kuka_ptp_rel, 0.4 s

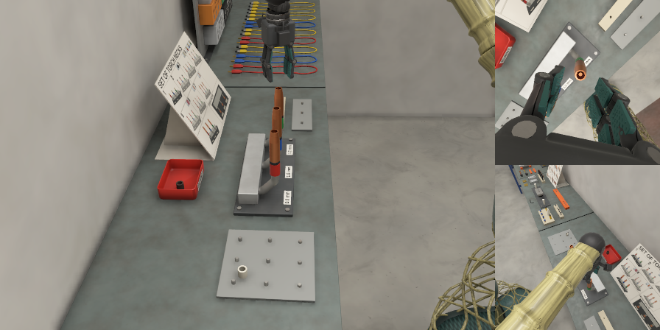R joints 157 47 23 100 -52 -78 98, 691 -426 283, 1 1 -100, -96 -26 -1, 50. Torso joints 532. Base. Camera 825 869 879, -2 -82 -58, -100 6 -5

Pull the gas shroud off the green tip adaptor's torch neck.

PTP_REL {A1 -3.41, A2 1.84, A3 -2.19, A4 3.42, A5 -3.88, A6 6.19, A7 1.58}
